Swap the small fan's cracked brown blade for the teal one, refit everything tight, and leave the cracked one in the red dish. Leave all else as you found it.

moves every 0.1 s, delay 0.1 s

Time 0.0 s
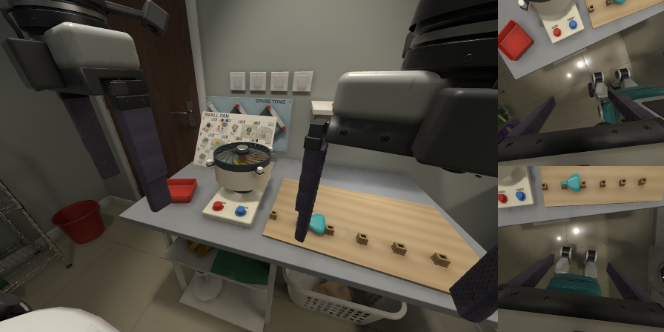C528 R530544277500600500585500447128e587489230 L457536300500600500585500447128e392489269 E532528

hold
E490507
E465523
E437542
E421553
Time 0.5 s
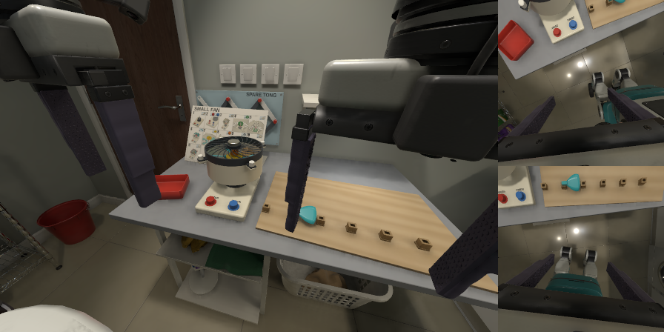C531 R526543280500600500589500454128e587488238 L451535297500600500589500454128e389488260 E527531

E428549
E453532
hold
hold
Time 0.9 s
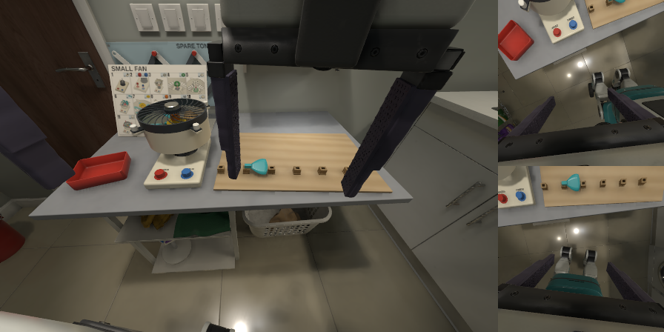C542 R510539287500600500598500480128e580484263 L434531282500600500598500480128e384484230 E511542

hold
hold
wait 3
R500496500e500496500 L500496500e500496500
R500491500e500491500 L500491500e500491500
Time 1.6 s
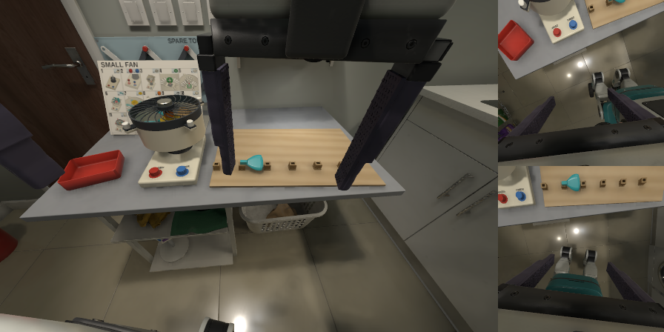C542 R510538288500600500598500482128e580484265 L433530281500600500598500482128e384483228 E510542

R500485500e500485500 L500486500e500485500
R500481500e500481500 L500481500e500481500
R500476500e499479500 L500476500e501478500
R500475500e499478499 L500475500e501478500
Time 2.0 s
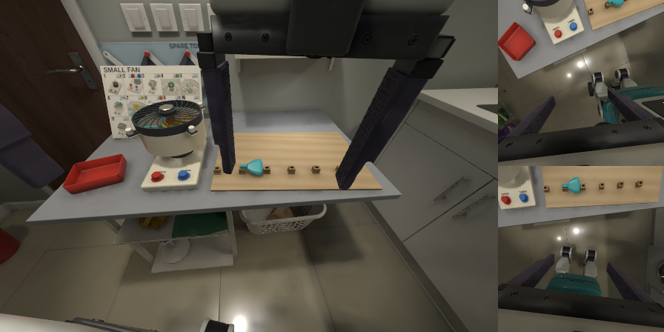C542 R510538288500600500598500482128e580484265 L433530281500600500598500482128e384483228 E510542

R500476500e499478499 L500476500e501479500
R500479500e500480500 L500478500e500480500
R500481500e500481501 L500481500e500480500
R500481500e500480500 L500482500e500480500
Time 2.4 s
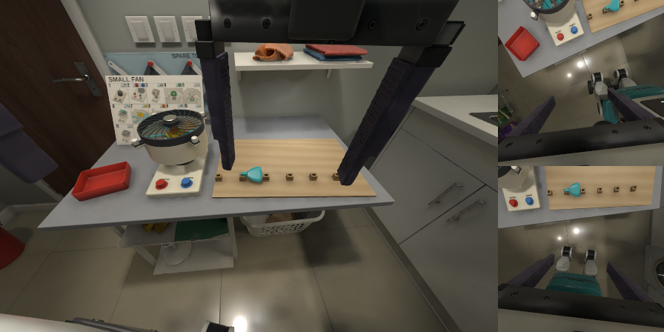C542 R510536288500600500598500482128e580483264 L433528281500600500598500482128e385483228 E510542

R500480500e500480500 L500480500e500480500
R500481500e500480500 L500481500e500480500
R500481500e500480500 L500481500e500480500
R500481500e500480500 L500481500e500480501
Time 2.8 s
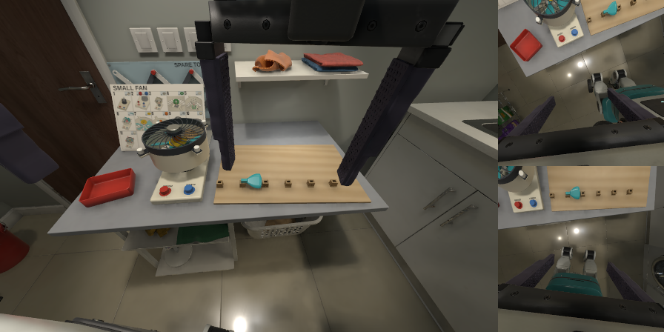C542 R510537288500600500598500482128e580483264 L433529281500600500598500482128e385483228 E510542

R500479500e500480500 L500479500e500480501
R500480500e500480500 L500480500e500480500
R500481500e500480500 L500481500e500480500
R500480500e500480500 L500480500e500480500
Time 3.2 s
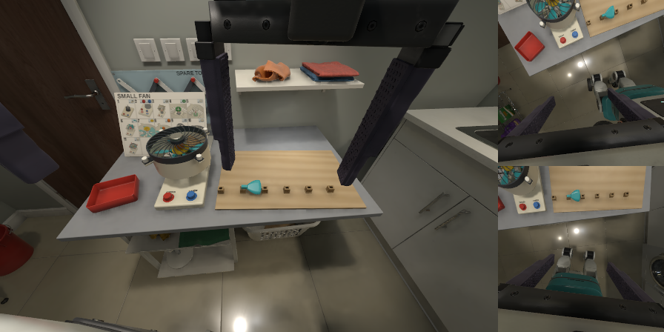C542 R510536288500600500598500482128e580483264 L433529281500600500598500482128e384483228 E510542

R500481500e500480500 L500481500e500480500
R500483500e501481501 L500483500e499481500
R500488500e501483501 L500487500e498483500
R500493500e501490501 L500493500e499490500
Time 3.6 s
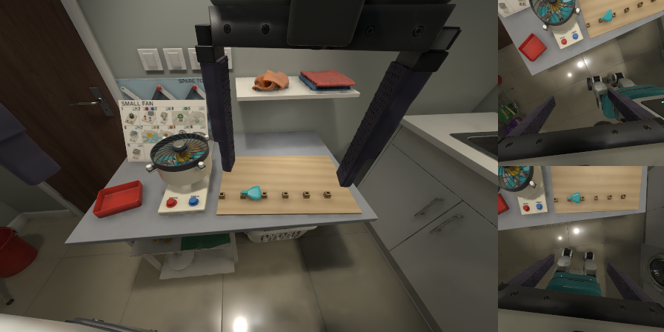C542 R510537288500600500598500482128e580484265 L433529281500600500598500482128e384483228 E510542

R500498500
hold
hold
hold
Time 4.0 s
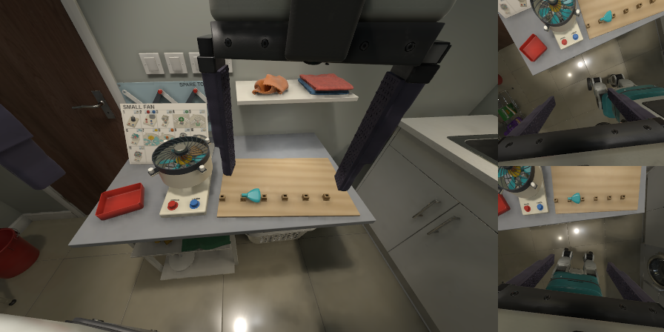C542 R510539288500600500598500482128e580484265 L433531281500600500598500482128e384484228 E510542

hold
B500500503
B500500511
B500500523
B500500536
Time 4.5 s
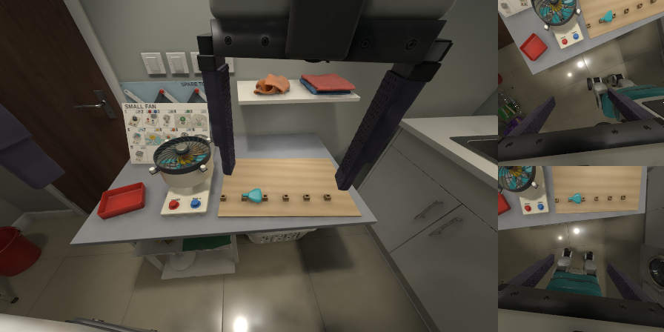C542 R509538287500600500598500482128e580484265 L433530281500600500598500482128e384483228 E510542

L499500500 B500500547
R499500500 B500500556
L499500499 B500500564
B500500570
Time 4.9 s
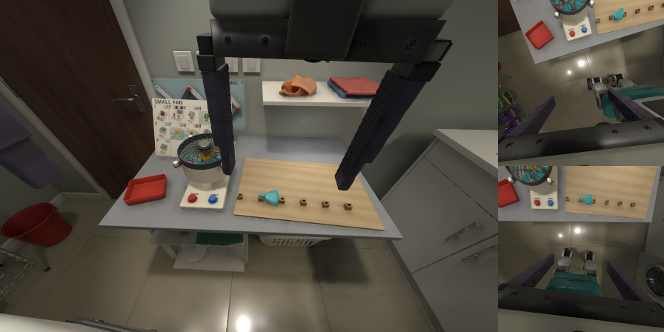C542 R509538287500600500598500482128e580484265 L433530281500600500598500482128e384484228 E510542

B500500574
B500500575
B500500574
B500500572
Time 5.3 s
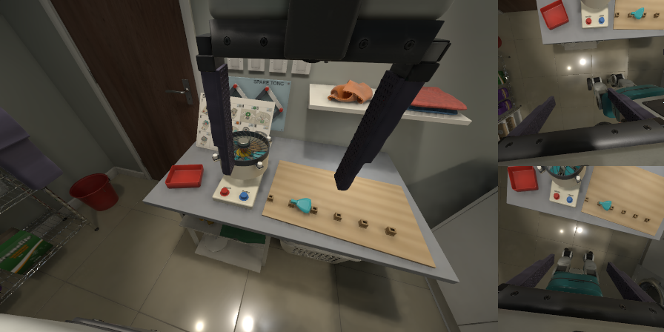C542 R509538288500600500598500482128e580484265 L433530281500600500598500482128e384484228 E510542

B500500568
B500500561
B500500553
B500500543
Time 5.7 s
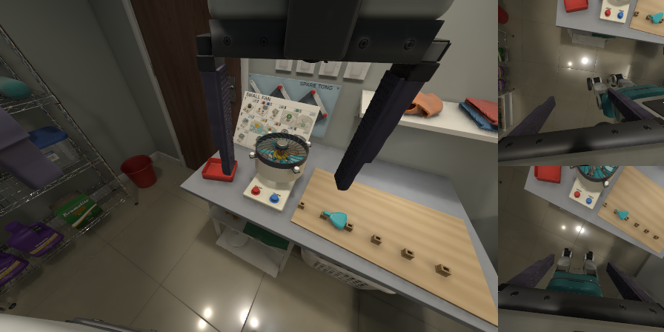C542 R509538288500600500598500482128e580484265 L433530281500600500598500482128e384484228 E510542

B500500532
L501500501 B500500520
B501500509
R501500500 B508500510
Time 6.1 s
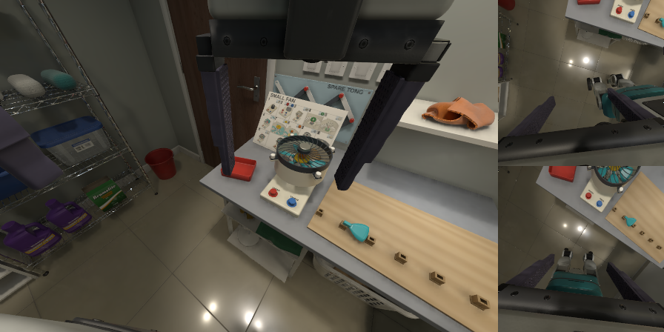C542 R509538288500600500598500482128e580484265 L433531281500600500598500482128e384484228 E510542

B522500524
B537501542
R499501504 B549503555
L499501502 B555503562
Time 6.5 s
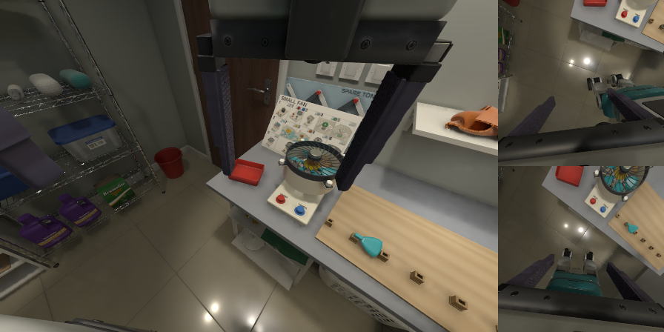C542 R509538288500600501598500482128e580484265 L433530281500600501598500482128e384484229 E510542

B556503564
B551503560
B543502550
B531501535
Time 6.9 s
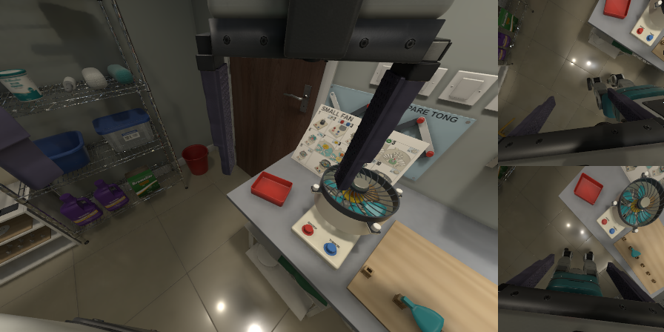C542 R509538287500600500598500482128e580484264 L433530281500600500598500482128e384484227 E510542

B516501518
L501499498 B504501501
R501499497 B500500486
B503500473
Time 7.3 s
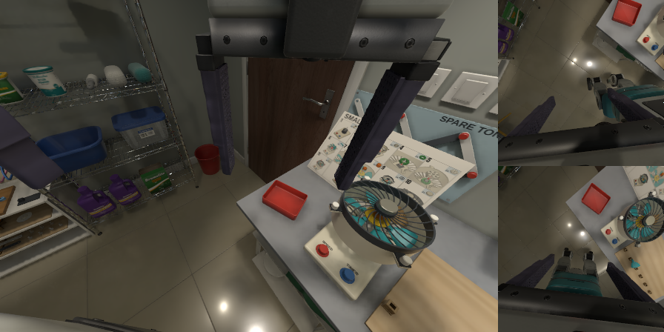C542 R509538287500600500598500482128e580484265 L433531281500600500598500482128e384484228 E510542

L502500502 B507500462
B510499452
B511499442
B512499435
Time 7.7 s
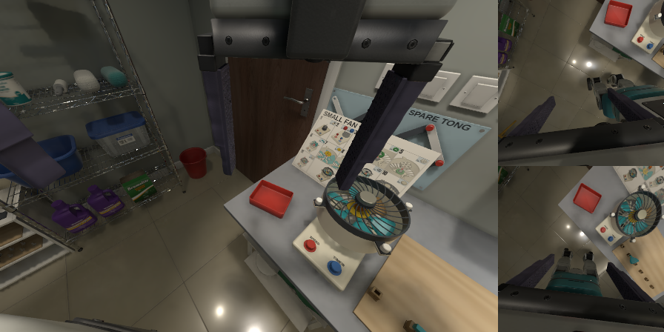C542 R510538287500600500598500482128e580484265 L433531281500600500598500482128e384483228 E510542

B513499430
L500500501 B514499427
R501500500 B514499425
B514499427
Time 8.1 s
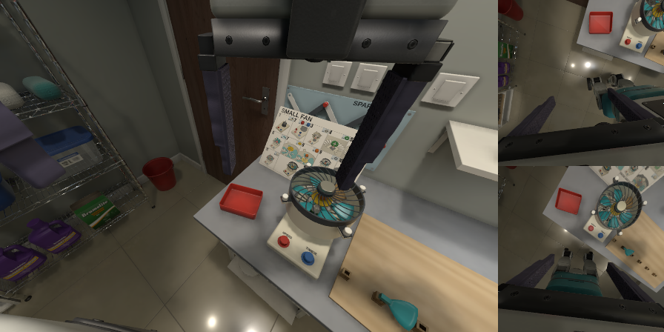C542 R510538287500600500598500482128e580484265 L433530282500600500598500482128e384483228 E510542

B513500431
B512500438
R499500500 B510499446
B508499455
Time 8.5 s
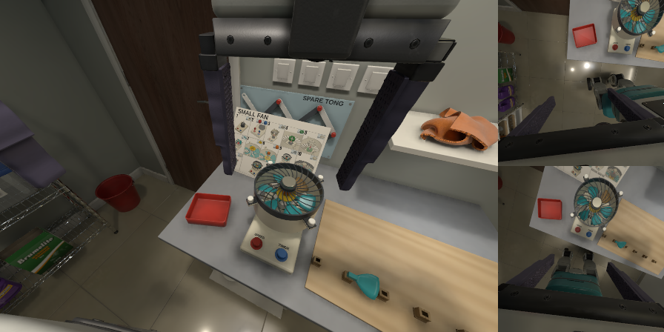C542 R510538287500600500598500482128e580484265 L433530282500600500598500482128e384483228 E510542

B506500466
L499500499 B504500478
R498500500 B502500491
L499500499
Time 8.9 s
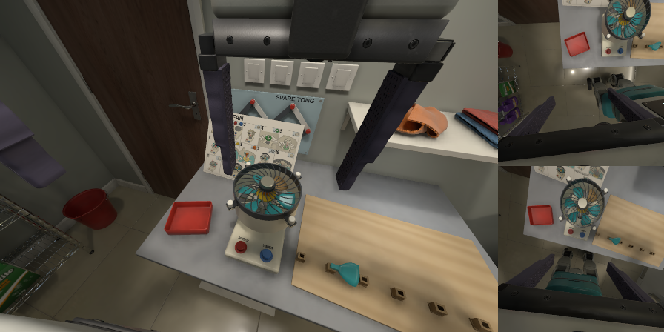C542 R510538287500600500598500482128e580484265 L433530282500600500598500482128e384483228 E510542

hold
hold
hold
hold
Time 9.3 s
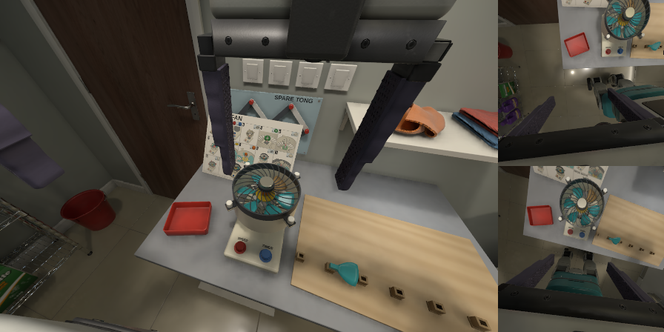C542 R510538288500600500598500482128e580484265 L433530281500600500598500482128e384483228 E510542

Le494505508
Le488511516
Le487513520
Le488513520
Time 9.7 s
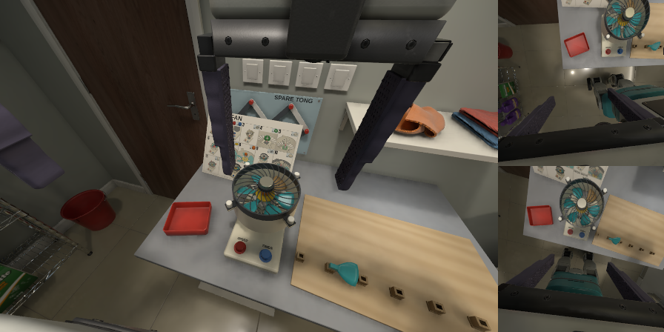C542 R510538288500600500598500482128e580484265 L433530281500600500598500482128e381486231 E510542

R500502501500500501460 L499502501500500500460e490512517
R500508505500500502460 L495508503500499500460e491512511
R500516511501501505460 L491517507500497500460e490514507
R500527519502502509500 L484530513500496500500e485522507
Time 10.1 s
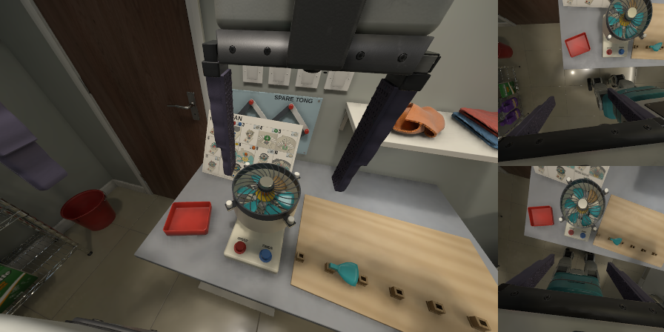C542 R509541289497600500598503482128e581485266 L431533282500600500599500483126e377491239 E510542

R500536524502502511500 L479538517500495500460
R500540527502502512460 L477542518500495500460e481535509
R500539529503502513460 L476543519500494500460e483537508
R500537530504502513460 L475543519500494500479
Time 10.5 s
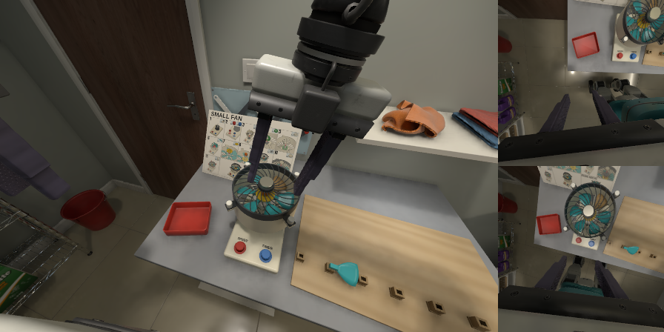C542 R509557300481598504596520479058e591495269 L422550290501600500600499491044e369504242 E510542

R501533530503502512460 L476540517500494501500
R501525526502502510471 L481533513501495501500e490550513
R501518522502502508500 L486526511501497501500e495531505
R501515520503502507500 L487522510500497501500e498502491
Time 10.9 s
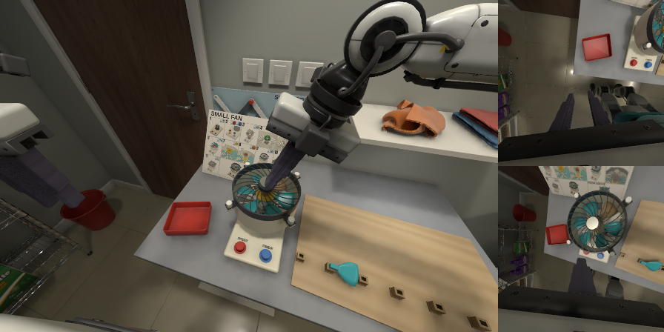C542 R510570312464593508590536477000e600508271 L414566296501600500600499499034e363526248 E510542

R501518524503502508500 L487525511500496501500e500490487
R501525532503502510500 L490530516501495501500e500497495
R502527536503502511500 L500528521501495500500e500520516
R502525532503502511500 L515519523500495500500e505548542
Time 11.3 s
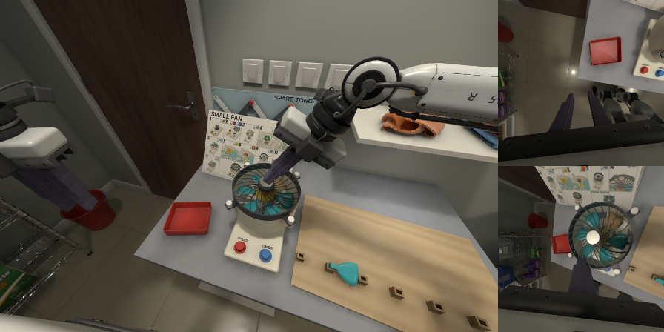C542 R510579324452587513584549477000e604518273 L409578303500600500600500505034e362526245 E510542

R501521528503502509500 L526511523500495500500e514559557
R501516521503501507500 L534509524500494500500e523546558
R501510514502501505500 L539507527501494501500e526524553
R501505508 L542506528501495501500e528509548
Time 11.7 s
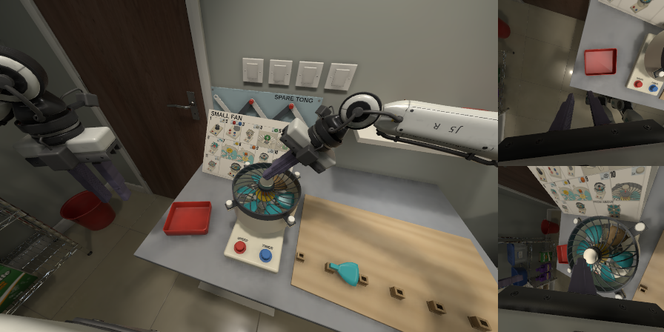C542 R511587335442580517576560477000e606529274 L421583313501600499599499514034e368547266 E510542

L544507528500495500500e530501544
L544508529500494499500e530496539
L544508529501494499500e530489535
L545507529501494499500e531488532
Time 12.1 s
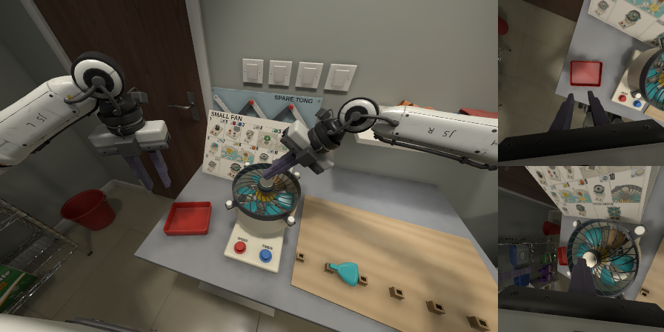C542 R511589337441579518576561477000e606531274 L440587326500600499597501522034e381549287 E510542

L545507530501494499500e536495531
L545508530501494499500e540500529
L544509530501494499500
L544508529501494499500
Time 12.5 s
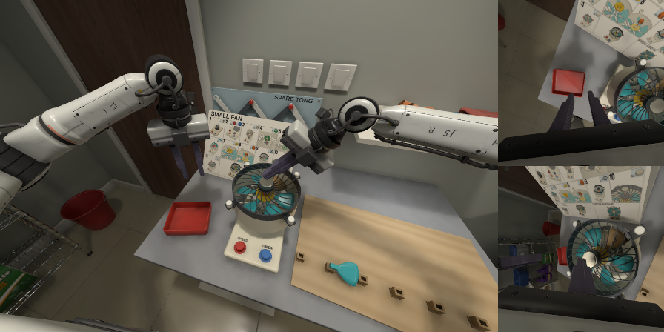C542 R511589336441579518576561477000e606531274 L460590339499600500595501531034e397546301 E510542

L545508529500494499500
L546509529500494499500e545488517
L545508530501494499500e544483513
L543507530501494498500
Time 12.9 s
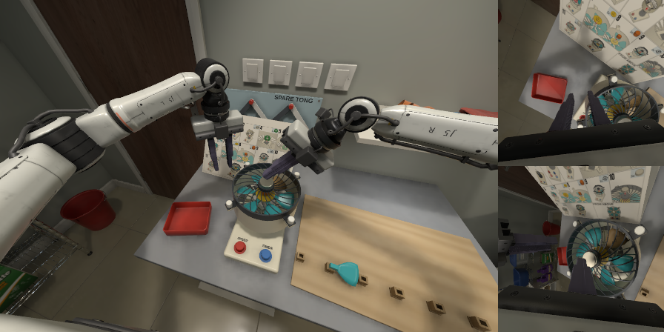C542 R511588336441579518576561477000e606531274 L480593352499600499592502540034e418543310 E510542

L541508528501495498500
L532507522501496499500
L522504514501497499500
L511503507
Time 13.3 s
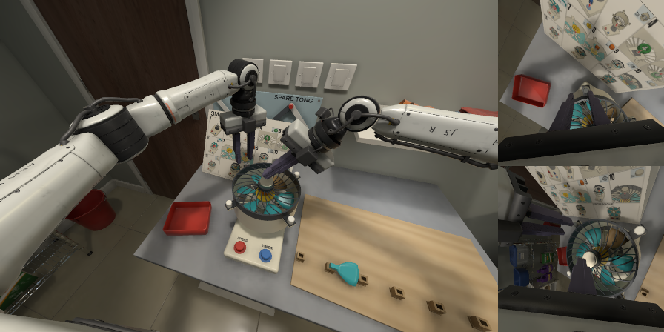C542 R511588336441579518576561477000e606531274 L495595363499600500588501547034e439539313 E510542

hold
hold
hold
R501504501 L500505501
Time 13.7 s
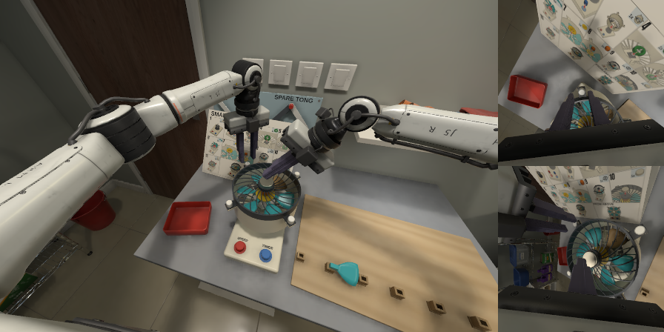C542 R511588336441579518576561477000e606531274 L497596364500600500588500547034e443539313 E510542

R502508502 L501510502
R501512503 L501516503
R500513502 L501518503
R498512501 L500514501
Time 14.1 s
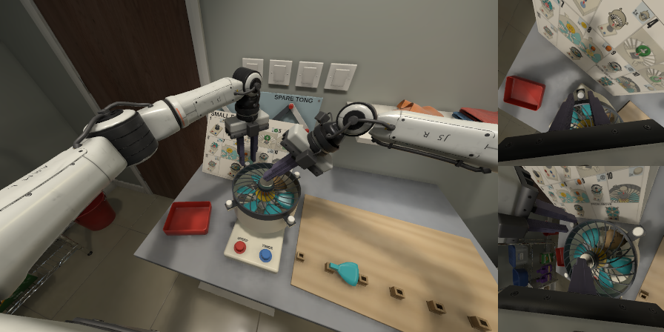C542 R511592337441579517576561477000e606533274 L497601365500600500588500547034e443541313 E510542

R498509501e499502501 L500508500
R498509501e499501501 L500503501
R498510501500500500500e499503501
Re499504501
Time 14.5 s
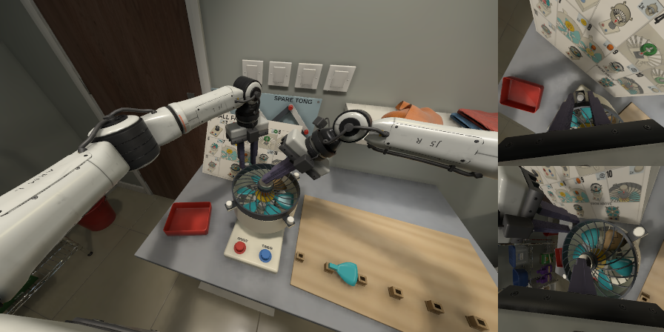C542 R511595338441578518575562477000e605535275 L497605366500600500588500547034e444544313 E510542

L500501501500500500466
hold
L499501501
L499501501
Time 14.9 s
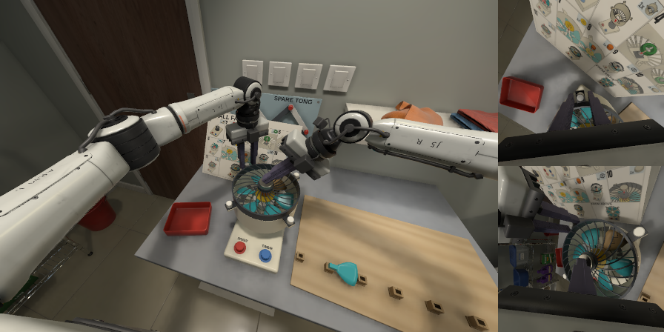C542 R511595338440578518575562478000e605535275 L497605366500600501588500547034e444544313 E510542

hold
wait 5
L500502502
hold
hold
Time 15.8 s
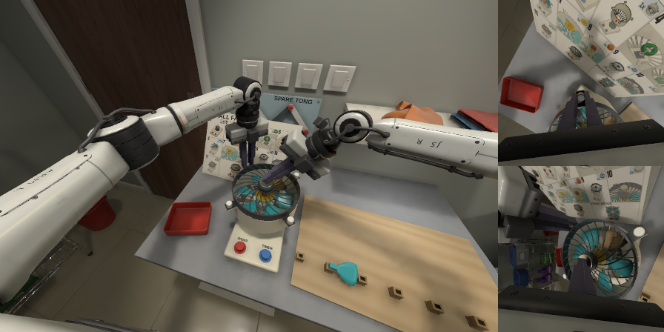C542 R511595338441578518575562477000e605535275 L497605365500600501588500547017e443544313 E510542

L500501503
L500499503
L500495502
L499490502
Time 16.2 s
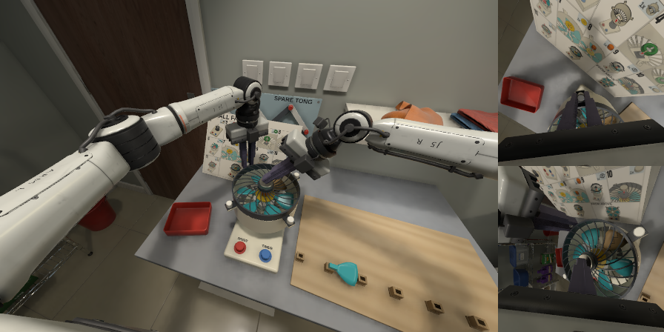C542 R511595338440578518575562477000e605535275 L497605365500600500588500547017e444544313 E510542

L495483502
L489482501500501500500
L479497500499504500500
L469510499499505500500
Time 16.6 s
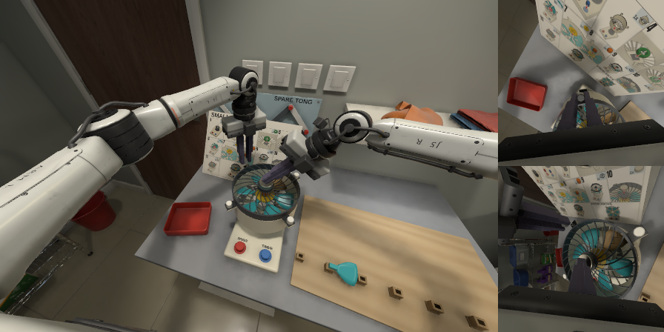C542 R511595338440578518575562477000e605535275 L494599366500600501589500546017e441541314 E510542

L464524498499506500500
L464533497499507500500
L465537498499507500500
L465537498500507500500
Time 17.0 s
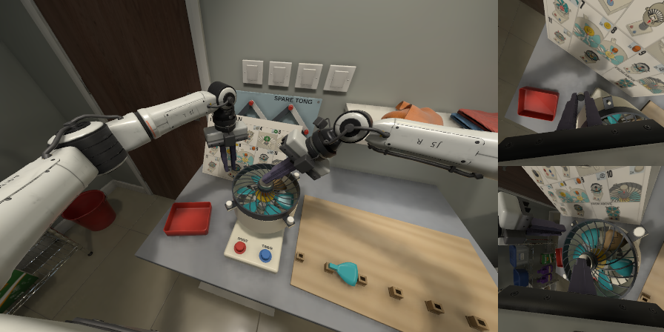C542 R511595338440578518575562477000e605535275 L479610364500600500593500537017e427546312 E510542

L466538498500507500500e472520490
L466538498500507500500
L466538498500507500500
L466537498500507500500
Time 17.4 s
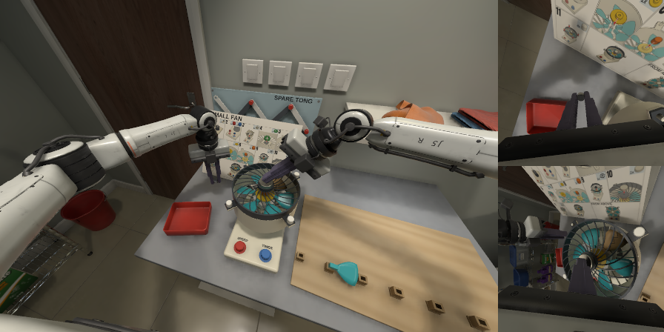C542 R511594338440578518575562477000e605535275 L464625363500600501596500526017e414554308 E510542

L467537498500506500500
L470535499500506500500
L477530499500504500500
L485523500500503500500
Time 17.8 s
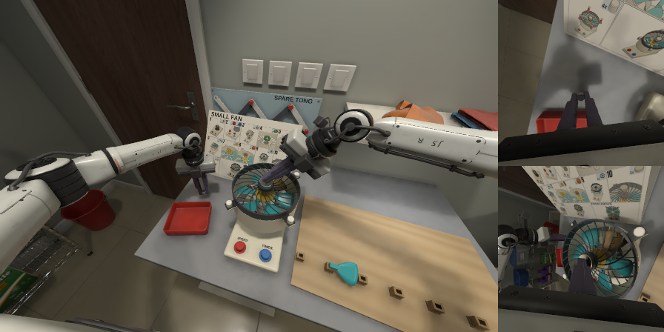C542 R511594338440578518575562477000e606535275 L450641361500600500599500517017e406560303 E510542

L493515501
L498508501500500500518
hold
hold
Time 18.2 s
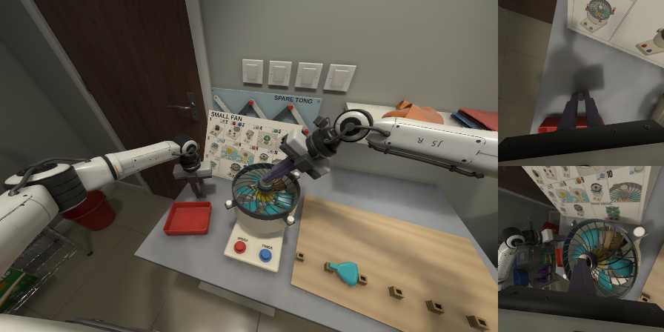C542 R511594338440578518575562478000e605535275 L447646362500600501599499515017e404562302 E510542

hold
hold
hold
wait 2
L501495501
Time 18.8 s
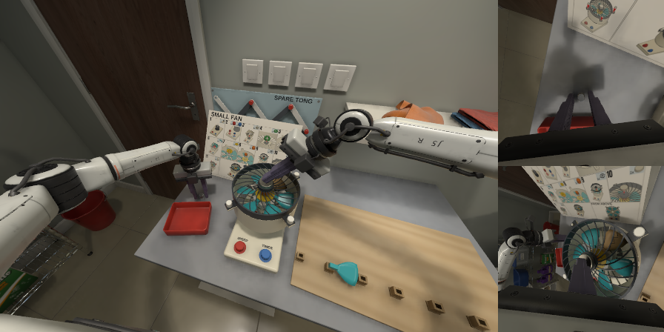C542 R511594338440578518575562477000e605535275 L447646361500600501599500516035e404562302 E510542

L501488500499501500500
L503477497499505500500
L506468494500509500500
L509464491500513500500
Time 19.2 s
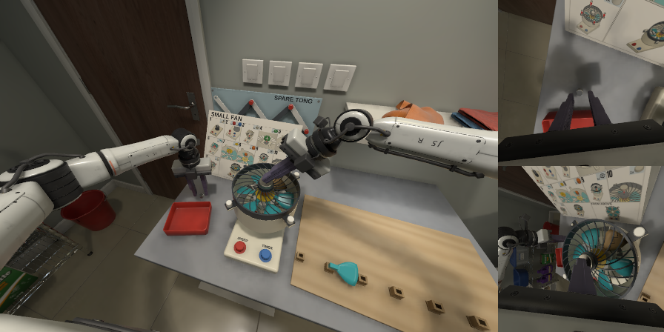C542 R511594338440578518575562477000e605535275 L449638360500600500599500510035e403560302 E510542

L512462489500517500500
L513461488499518500500
L513462487499517500500
L515466485499517500500
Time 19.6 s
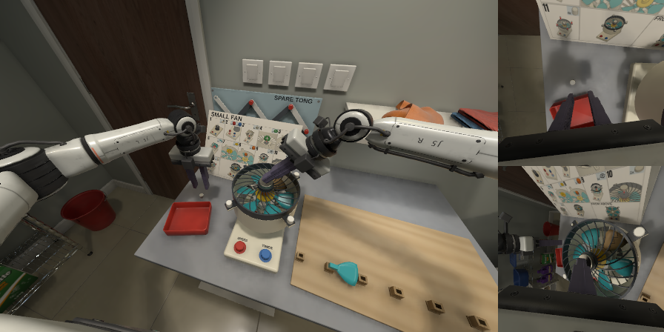C542 R511594338440578518575562477000e605535275 L454621355500600501599500485035e400553302 E510542

L518470482499518500500
L522475478499518500500
L525479475499517500500
L527482474499517500500
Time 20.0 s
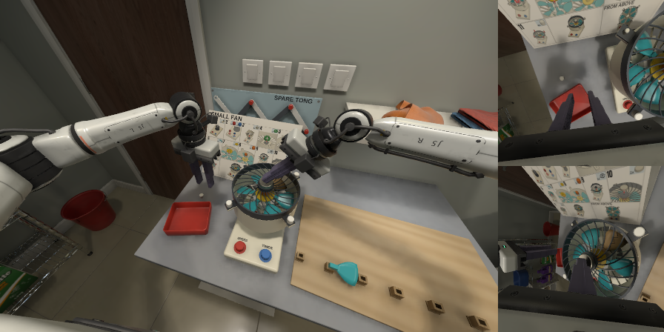C542 R511594338440578518575562477000e605535275 L462608345500600501591500459035e400548303 E510542

L527482473500517500500
L526482473499517500500
L526483473499518500500
L525491475499517500500
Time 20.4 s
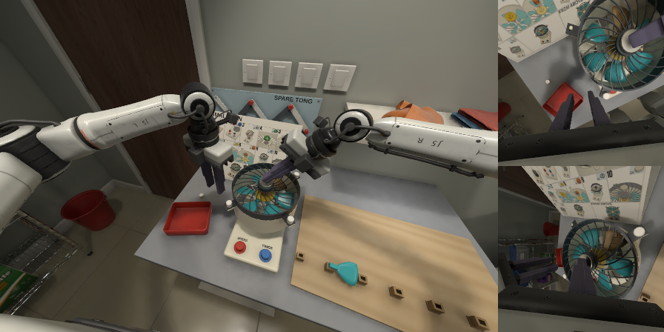C542 R511594338440578518575562477000e605535275 L474599333500600501577500437035e404545306 E510542

L523501477499516500500
L517512483499513500500
L511520490499510500500
L505518496
